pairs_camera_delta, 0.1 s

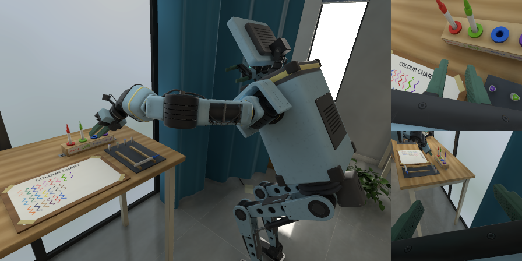R 212 -320 1208, -93 30 -23, -38 -69 62, 110. L -410 14 863, -76 61 23, 40 16 90, 28. Base. Camera 472, 6 -92 -40

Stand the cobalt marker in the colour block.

R: position x=+0 y=+0 z=+0 | L: position x=+45 y=+7 z=-1 rotation rx=-17.6 ry=+8.3 rz=+0.3 | base forward=+0 left=+0 turn_left=+0.0
